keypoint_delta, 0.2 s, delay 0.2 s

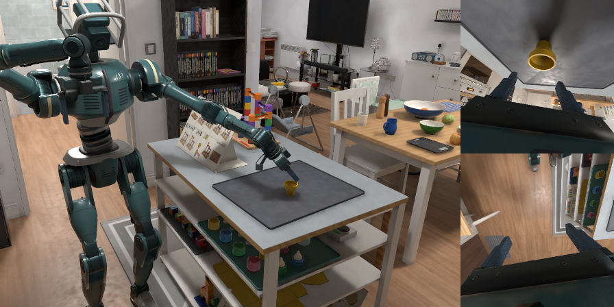R -434 348 1150, 0 100 0, 79 0 61, 110. L 260 676 1456, 63 76 14, -20 -1 98, 78. Base. Camera 779, 0 38 93, 100 -1 0

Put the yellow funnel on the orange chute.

R500500500 L500509500499500500499500500
